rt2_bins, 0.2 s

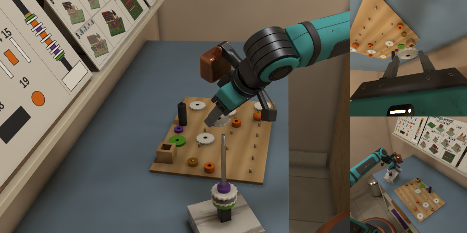R 548 145 1033, 50 -29 -82, 50 87 0, 52. Camera 423 1002 1564, 22 -83 -52, -97 -22 -7

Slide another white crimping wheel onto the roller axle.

0 124 151 150 129 128 157 157
